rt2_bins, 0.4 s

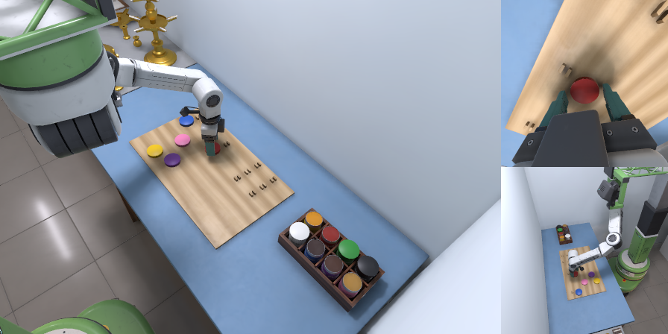R 718 242 35, 0 0 -100, -69 -72 0, 68. Base. Camera 279 -462 935, 42 47 -78, 77 -64 3

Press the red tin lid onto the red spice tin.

0 128 128 119 128 128 128 133 128 128 128
